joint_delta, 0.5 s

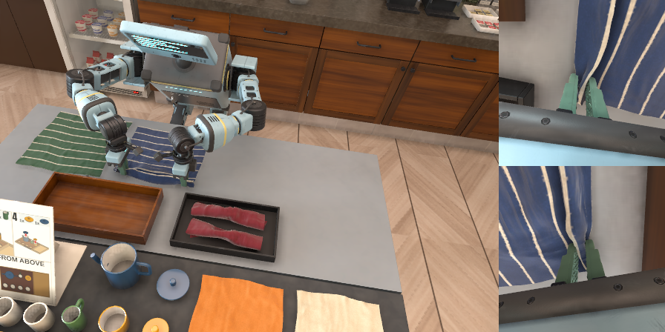R joints 146 20 -99 72 -76 90 -40, 646 -118 13, 1 1 -100, 100 1 1, 12. L joints 143 19 -94 68 100 -94 -40, 654 116 13, 0 0 -100, -100 -1 0, 13. Torso joints 161. Base. Camera 1462 383 1010, -68 -3 -73, -13 99 9

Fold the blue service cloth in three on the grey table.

R497498497500498500501497 L496496498493500498496496
